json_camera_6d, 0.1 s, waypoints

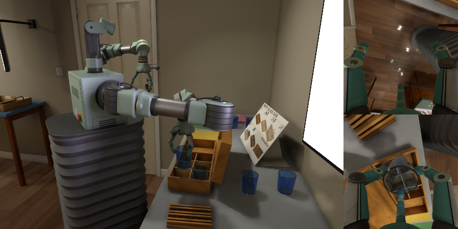R 56 165 1066, 1 96 29, -46 -25 85, 67, tips 0 -42 146, 36 21 146, -36 21 146. L -174 -178 1485, 1 96 29, 53 24 -81, 142, tips 0 82 147, 71 -41 147, -71 -41 147. Base. Camera 670, -1 -96 -29
{"right": {"position": [0.056, 0.165, 1.066], "rotation": [-0.889, 0.143, -0.434, -0.457, -0.252, 0.853], "gripper": 0.067, "thumb": [0.000, -0.042, 0.146], "index": [0.036, 0.021, 0.146], "middle": [-0.036, 0.021, 0.146]}, "left": {"position": [-0.174, -0.178, 1.485], "rotation": [0.849, -0.163, 0.502, 0.528, 0.245, -0.813], "gripper": 0.142, "thumb": [0.000, 0.082, 0.147], "index": [0.071, -0.041, 0.147], "middle": [-0.071, -0.041, 0.147]}, "base": [0.000, 0.000, 0.000]}

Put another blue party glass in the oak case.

{"right": {"position": [0.043, 0.171, 1.097], "rotation": [-0.889, 0.142, -0.435, -0.458, -0.255, 0.851], "gripper": 0.053, "thumb": [0.000, -0.022, 0.141], "index": [0.012, 0.008, 0.138], "middle": [-0.012, 0.006, 0.138]}, "left": {"position": [-0.175, -0.178, 1.485], "rotation": [0.849, -0.164, 0.502, 0.528, 0.244, -0.813], "gripper": 0.142, "thumb": [0.000, 0.082, 0.147], "index": [0.071, -0.041, 0.147], "middle": [-0.071, -0.041, 0.147]}, "base": [0.000, 0.000, 0.001]}
